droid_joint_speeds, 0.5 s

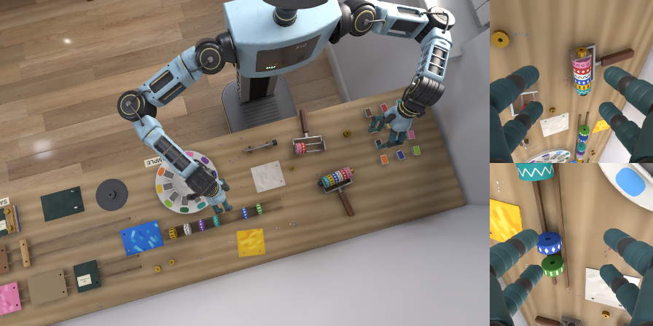R joints 52 75 -51 110 -99 75 32, 498 -325 116, 31 17 -94, -95 4 -31, 54, tips 19 -35 131, 19 35 131, -19 35 131, -19 -36 131. L joints 40 74 -24 126 -93 86 42, 443 258 201, 33 -26 -91, 94 1 35, 54, tips 19 35 131, 19 -35 131, -19 -35 131, -19 35 131. Torso joints 673. Base. Camera 515 -253 1164, -12 4 -99, 27 96 0

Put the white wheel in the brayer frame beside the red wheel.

[0.03, -0.11, 0.06, -0.85, 0.17, 0.00, -0.86, 0.52, 0.000, 0.000, 0.000, 0.000, 0.000, 0.000, 0.000, 0.000, 0.000, 0.000, 0.000, 0.000, 0.00, 0.00, 0.00, 0.00, 0.00, 0.00, 0.00, 0.51, 0.000, 0.000, 0.000, 0.000, 0.000, 0.000, 0.000, 0.000, 0.000, 0.000, 0.000, 0.000, 0.000, 0.000, 0.000, 0.000]
